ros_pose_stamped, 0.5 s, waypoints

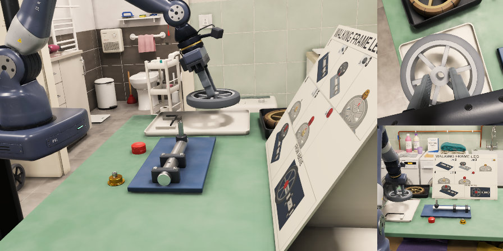R 589 138 949, 35 6 -94, 16 -99 0, 33. Base. Camera 869 -825 1170, -33 89 -30, 94 32 -7
pose: {position: {x: 0.5891, y: 0.1379, z: 0.9488}, orientation: {x: -0.981, y: -0.081, z: -0.179, w: 0.014}}
gripper: {position: 0.0334}
base: {forward: 0.0000, left: 0.0000, turn_left: 0.000}

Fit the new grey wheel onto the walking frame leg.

pose: {position: {x: 0.5828, y: 0.0376, z: 0.9825}, orientation: {x: -0.980, y: -0.080, z: -0.184, w: 0.017}}
gripper: {position: 0.0011}
